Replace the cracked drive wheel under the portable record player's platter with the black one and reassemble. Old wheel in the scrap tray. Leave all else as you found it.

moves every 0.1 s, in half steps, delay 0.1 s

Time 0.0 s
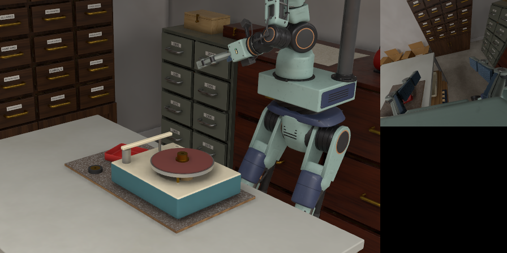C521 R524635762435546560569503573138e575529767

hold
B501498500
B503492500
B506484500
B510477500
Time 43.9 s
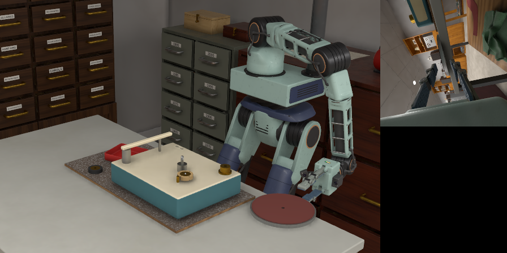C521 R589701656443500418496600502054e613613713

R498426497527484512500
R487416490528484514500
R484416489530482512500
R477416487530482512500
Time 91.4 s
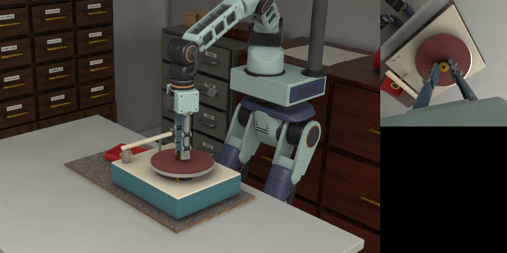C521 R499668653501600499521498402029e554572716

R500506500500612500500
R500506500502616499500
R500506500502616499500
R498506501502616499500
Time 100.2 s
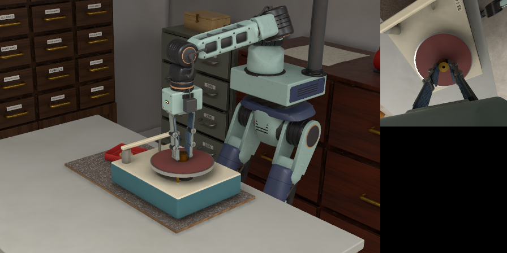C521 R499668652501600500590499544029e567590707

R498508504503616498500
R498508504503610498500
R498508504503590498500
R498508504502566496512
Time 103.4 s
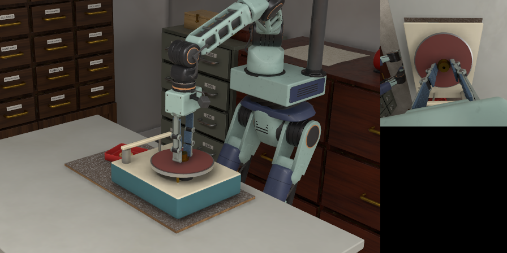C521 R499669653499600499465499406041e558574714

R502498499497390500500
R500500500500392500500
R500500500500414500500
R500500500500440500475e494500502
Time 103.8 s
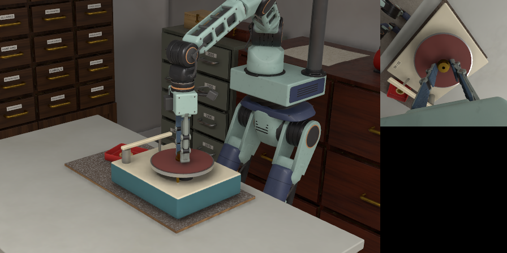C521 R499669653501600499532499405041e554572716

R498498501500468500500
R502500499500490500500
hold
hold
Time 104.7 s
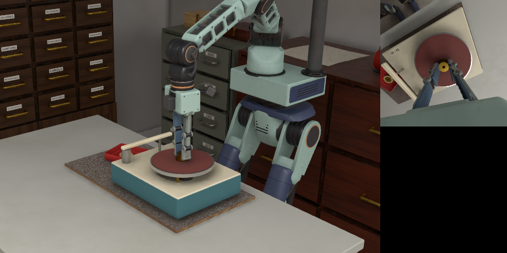C521 R499668653501600498548498412027e553572717

R502508499502590499500
R500508500502590499500
R500508500502590499500
R500508500502592499500
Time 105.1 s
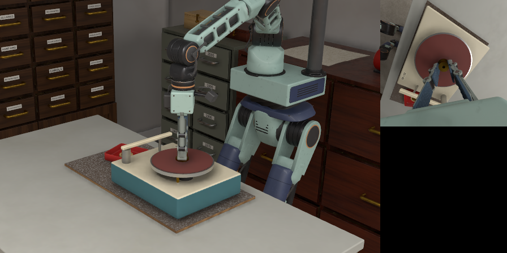C521 R499668653500600498486498401027e557573715

R500508500502592499500
R500508500502592499500
R498508501502592499500
R498508501502592499500
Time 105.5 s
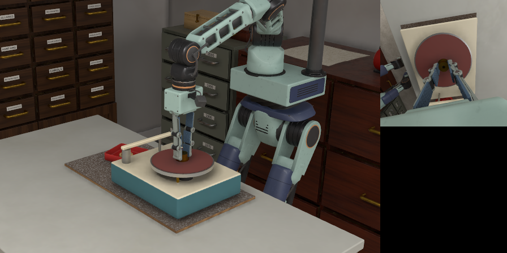C521 R499668652498600498423497437027e561576713

R498508501503592498500
R498508501503590498500
R500510503502592499500
R500510503502592499500
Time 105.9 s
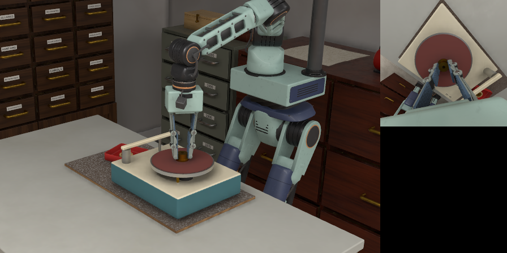C521 R499668652498600499401498490027e563578712

R500510503503592498500
R500510503503590498500
R500510503503592498500
R500510503502590499500
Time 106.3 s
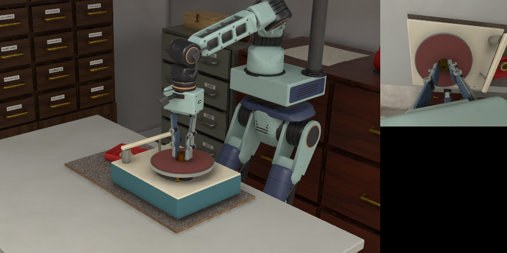C521 R499668652498600500420498560027e565583710

R500510503502590499500
R500510503502590499500
R500510503502592499500
R500510503503592498500
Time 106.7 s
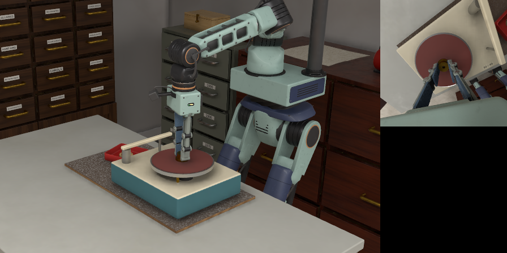C521 R499668652499600501473499596027e566586708

R500510503503592498500
R500510503502590499500
R500510503502568499500
R500510503502544499500
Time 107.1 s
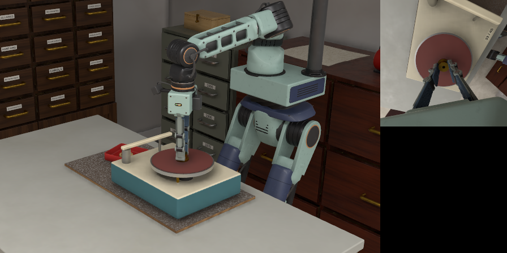C521 R499668652500600501532499595027e566588708

R500510503502534499500
R500510503502534499500
R500510503502534499500
R500510503502532499500
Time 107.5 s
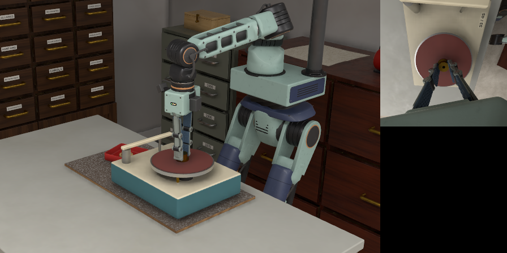C521 R499668652500600501554499584027e567589707

R500510503502532499500
R500510503503534498500
R500510503503534498500
R500510503502534499500
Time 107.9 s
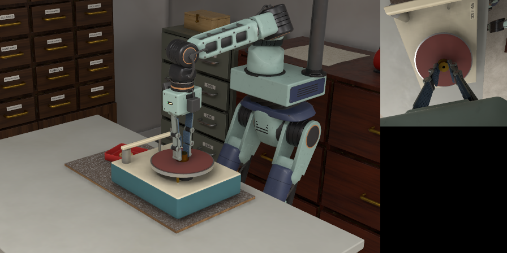C521 R499668652500600501572499569027e567590707

R500510503502532499500
R500510503502532499500
R500510503502534499500
R500510503502534499500
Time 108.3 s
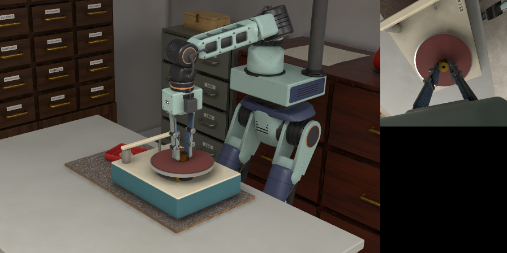C521 R499668652501600500584499553027e567590707

R500510503502532499500
R500510503502532499500
R500510503502532499500
R498510501500532497500
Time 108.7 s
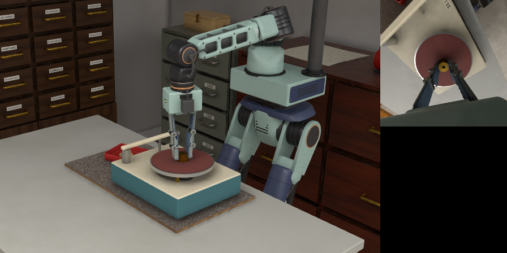C521 R499668652501600500594499533027e567591707

R498510501500534497500
R498510501502534499500e499514496
R498510501502534499500e502516496
R498510501502532499500
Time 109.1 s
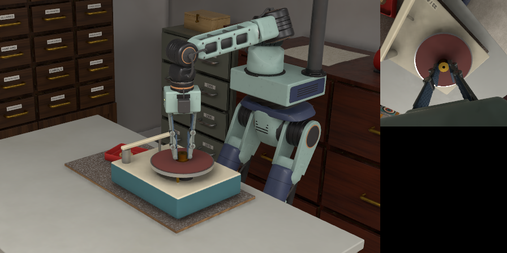C521 R499668652501600500600499507027e568592706

R498510501502534499500
R498510501502534499500
R498510501502532499500
R498510501502532499500
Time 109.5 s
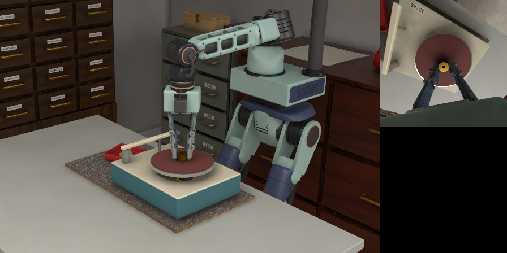C521 R499668652501600499599499486027e569593706

R498510501503532498500
R498510501503534498500
R498510501500534497500
R498510501500530497500
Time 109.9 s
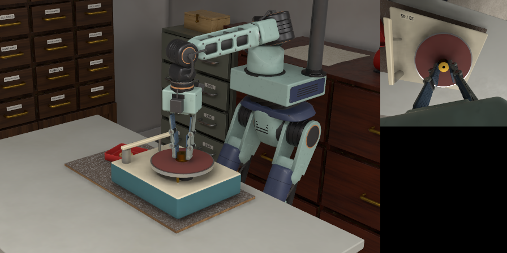C521 R499668652501600499592499461027e569593706

R498510501502518499500
hold
R498510501502504499500
hold
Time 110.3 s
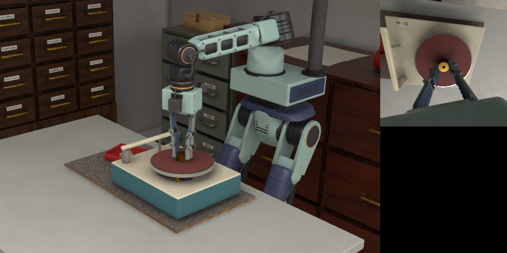C521 R499668652501600499589499454027e569594706

hold
R499502498500500500500
hold
hold
hold
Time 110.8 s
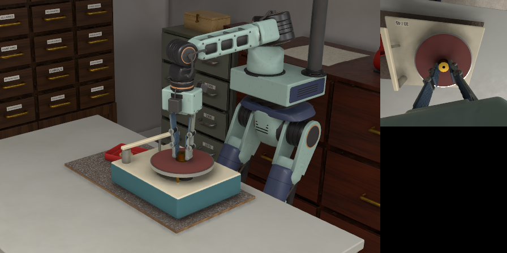C521 R499668652501600499589499454027e569594706

R500500500
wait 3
R500502500500500500514
R498504501
R498508501500498500500
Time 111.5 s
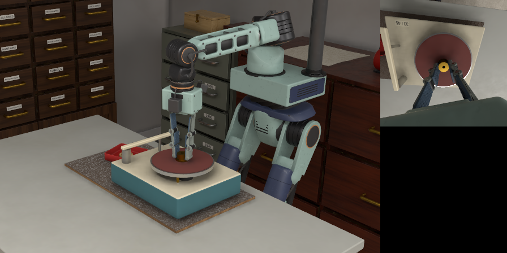C521 R499668652501600499589499454033e569594706

R497508502500486500500
R498504501500468500500
R500500500500434500500
R502500499500404500500
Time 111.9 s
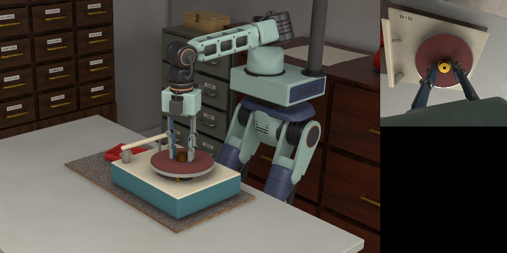C521 R499669653501600500595499470041e569594706

R500500500499390498500
R500500500499390498500
R500498500498390501500
R502500499498390501500
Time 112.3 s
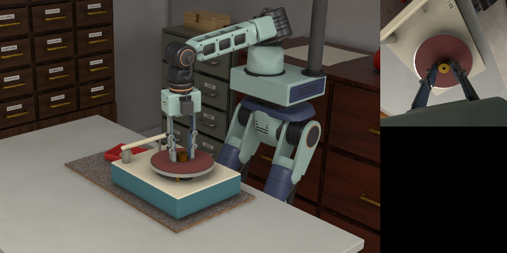C521 R499669653501600501582498558041e566591707

R503500500500388500500
R500500500498388501500
R499500498498388501500
R500500500500390500500
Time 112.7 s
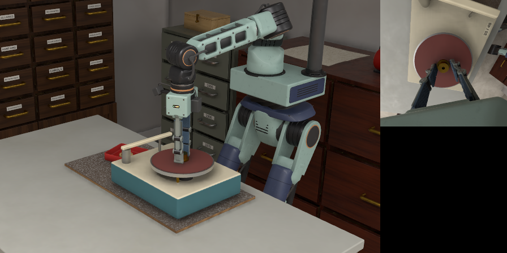C521 R499669653500600502512498599041e566588708

R500500500498390501500
R500500500498390501500
R502498499500390500500e498490504
R500498500500394500500
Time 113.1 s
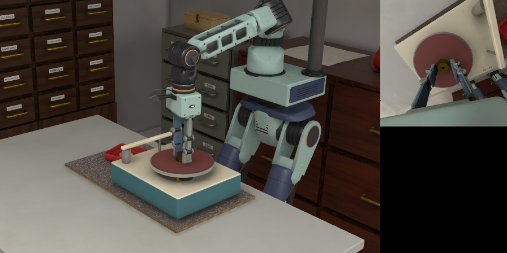C521 R499669653499600501443498582041e565585709

R500500500500420500500
R500500500498450501475
R500500500500478500500
hold
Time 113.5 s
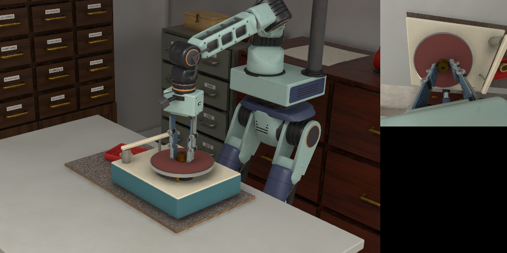C521 R499669652498600501409498542035e565583710

R498500501500500500500
hold
hold
R498500501500514500500
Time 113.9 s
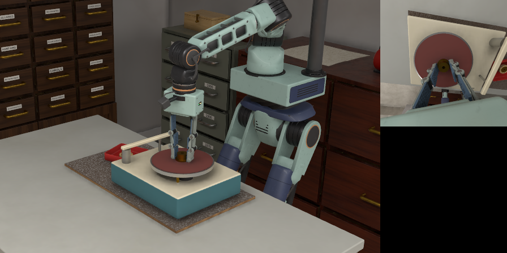C521 R499669652498600501409498542034e565582710

R498500501500526500500
R498500501500532500500
R498500501500532500500
R498500501500534500500
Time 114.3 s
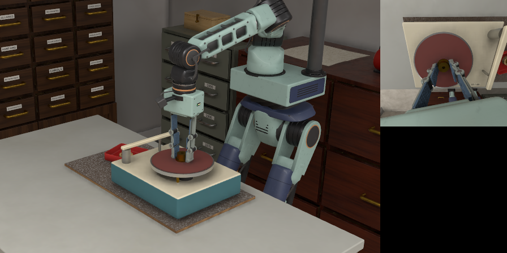C521 R499669652498600501418498558034e565583709

R498500501500532500500
R498500501500532500500
R498500501500532500500
R498500501500534500500
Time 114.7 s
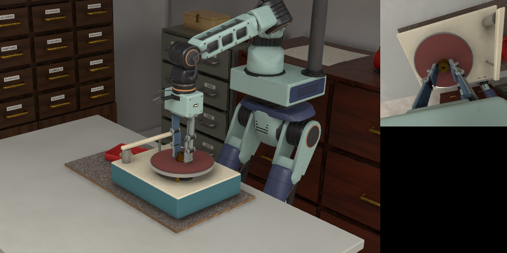C521 R499669652499600501434498575034e565584709

R498500501500532500500
R498500501500532500500
R498500501500532500500
R498500501502532499500
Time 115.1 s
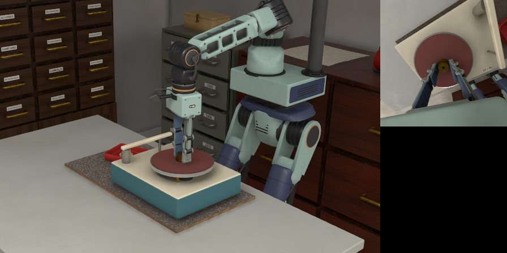C521 R499669652499600501456498590034e566586709

R497500502502532499500
R497500502500532500500
R497500502500532500500
R500500503500532500500
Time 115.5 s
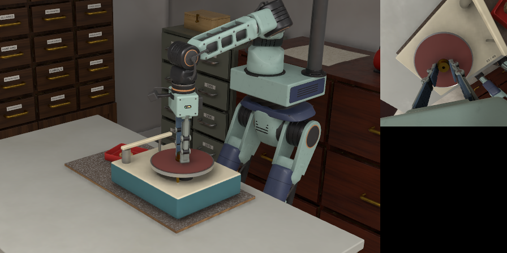C521 R499669652500600501479498598034e566587708

R498500504500532500500
R498500504500532500500
R498500504500532500500
R498500504500532500500
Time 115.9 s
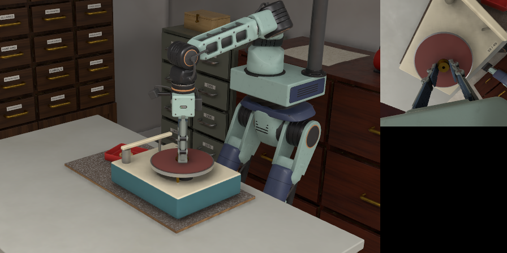C521 R499669652500600501502499600034e566587708

R498500504502532499500
R498500504502532499500
R498500504502534499500
R498500504500534500500
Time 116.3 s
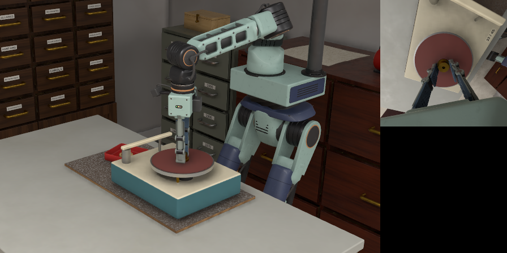C521 R499669652500600501526499597034e566588708

R498500504502532499500
R498500504502532499500
R498500504503532500500
R498500504503532500500
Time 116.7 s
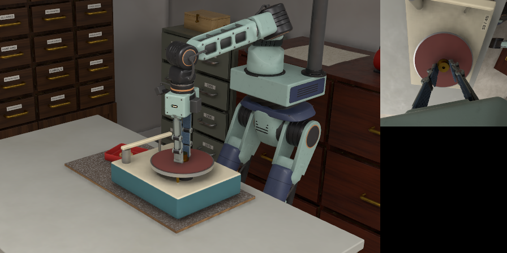C521 R499669652501600501548499588034e566589707

R498500504503532500500
R498500504503532500500
R498500504503532500500
R498500504503532500500
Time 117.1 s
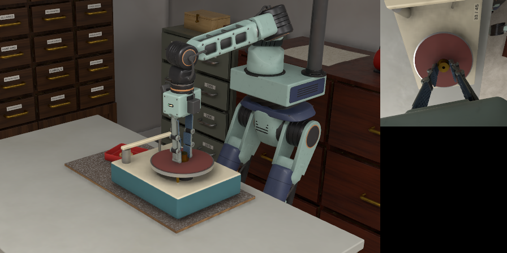C521 R499669652501600501567499574034e567590707

R498500504502532499500
R498500504502532499500
R498500504503532500500
R498500504503532500500
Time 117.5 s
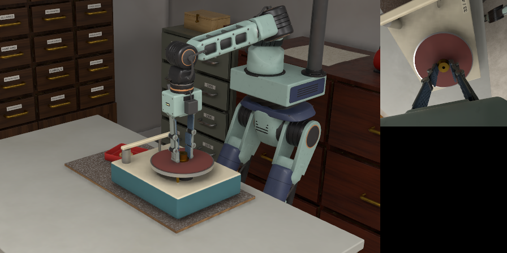C521 R499669652501600500583499556034e567590707

R498500504503532500500
R498500504502532499500
R498500504502532499500
R498500504502532499500
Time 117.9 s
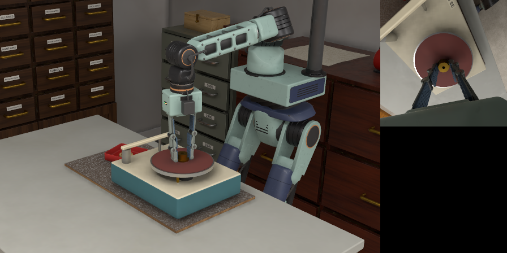C521 R499669652501600500593499536034e567591707

R498500504503532498500
R498500504503534498500
R498500504502534499500
R498500504502532499500
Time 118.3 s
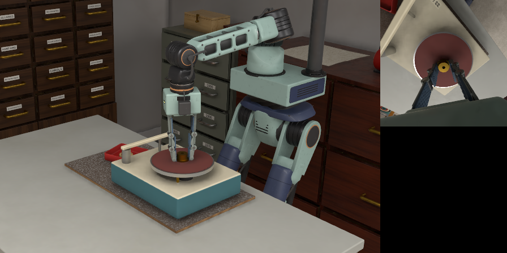C521 R499669652501600500599499515034e567592707

R498500504502530499500
R498500504502532499500
R498500504502532499500
R498500504502532499500
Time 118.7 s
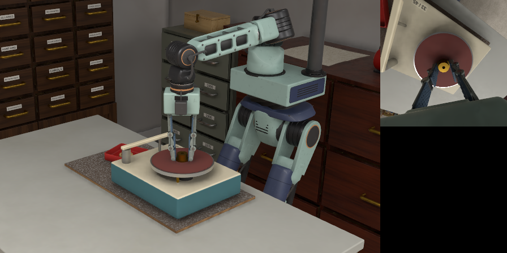C521 R499669652501600499600499492034e568592706

R498500504502530499500
R500500503502520499500
hold
hold
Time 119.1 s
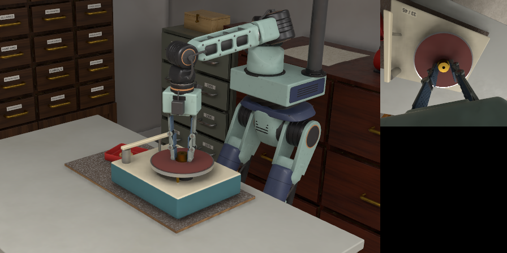C521 R499669652501600499597499474034e569593706

R498500504502500499515
hold
hold
hold
